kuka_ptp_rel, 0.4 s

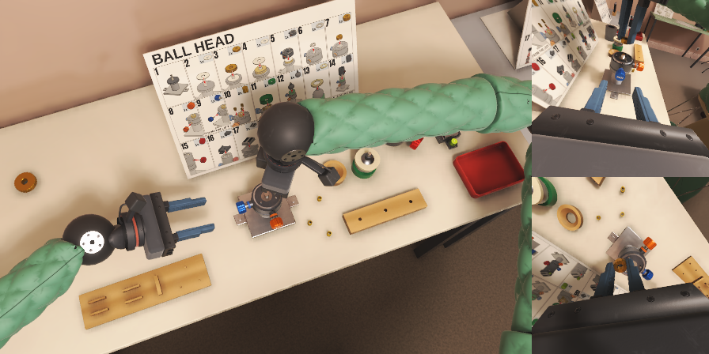R joints 95 33 -79 121 100 -99 -149, 594 -12 138, 0 0 -100, -85 53 0, 22. L joints 96 73 -101 132 145 -30 117, 578 147 108, 8 -94 -34, -100 -8 0, 45. Torso joints 462. Camera 295 99 950, 36 -10 -93, -26 -97 0

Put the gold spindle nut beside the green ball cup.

R: PTP_REL {A1 0.15, A2 3.61, A3 -0.19, A4 0.89, A5 0.16, A6 -0.02, A7 13.03}
R: GRIP(9.5)
L: PTP_REL {A1 -0.04, A2 0.03, A3 0.03, A4 -0.02, A5 0.05, A6 -0.03, A7 -0.07}
